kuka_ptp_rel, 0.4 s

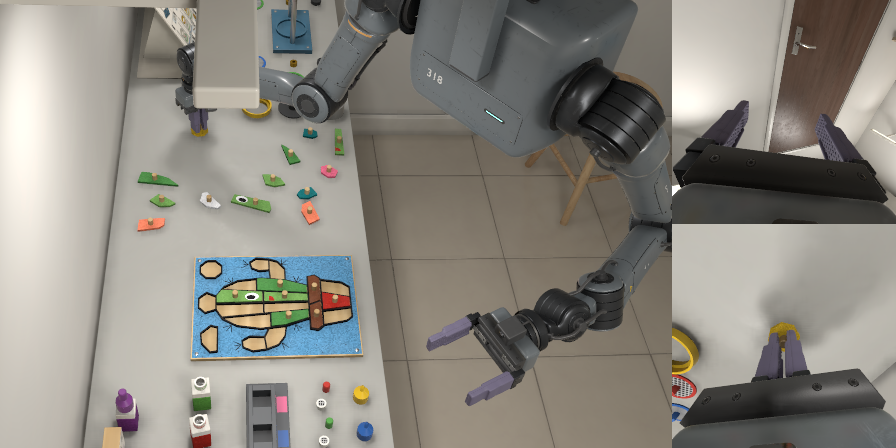R joints 6 13 76 68 18 -81 1, 148 -694 22, 0 0 -100, 100 -9 0, 11. L joints -36 14 22 137 -25 -7 29, 428 296 399, 97 -26 -3, 26 97 0, 94. Torso joints 573. Base. Camera 1075 578 1470, -50 -42 -75, -71 70 8

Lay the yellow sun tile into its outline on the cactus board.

R: PTP_REL {A1 -2.55, A2 -3.15, A3 -5.07, A4 10.88, A5 2.38, A6 -8.09, A7 0.94}
R: GRIP(0.0)
L: PTP_REL {A1 0.02, A2 0.04, A3 0.05, A4 0.00, A5 -0.02, A6 -0.01, A7 0.06}
